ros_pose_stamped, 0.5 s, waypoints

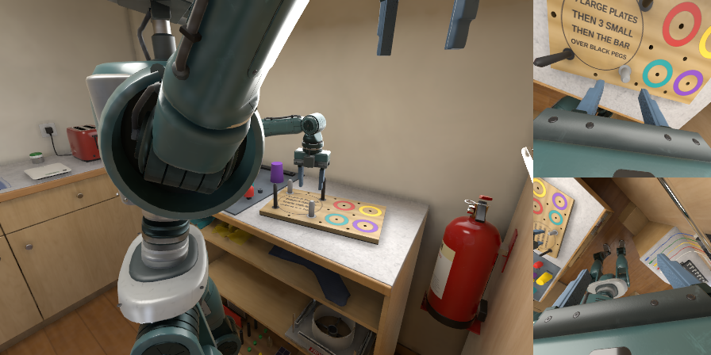R 360 -209 1374, 0 0 -100, 0 -100 0, 110. L 429 221 981, 0 1 -100, 75 -66 0, 58. Base. Camera 53 -533 1341, 26 89 -37, 96 -29 -2
right_pose: {position: {x: 0.3604, y: -0.2094, z: 1.3741}, orientation: {x: -1.000, y: 0.000, z: 0.000, w: 0.000}}
right_gripper: {position: 0.1100}
left_pose: {position: {x: 0.4294, y: 0.2211, z: 0.9808}, orientation: {x: -0.910, y: -0.414, z: -0.003, w: 0.002}}
left_gripper: {position: 0.0577}
base: {forward: 0.0000, left: 0.0000, turn_left: 0.000}

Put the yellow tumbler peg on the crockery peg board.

right_pose: {position: {x: 0.3602, y: -0.2091, z: 1.3742}, orientation: {x: -1.000, y: 0.000, z: 0.000, w: 0.000}}
left_pose: {position: {x: 0.3185, y: 0.3769, z: 0.9794}, orientation: {x: -0.837, y: -0.542, z: -0.053, w: 0.051}}
base: {forward: -0.0001, left: 0.0000, turn_left: 0.000}
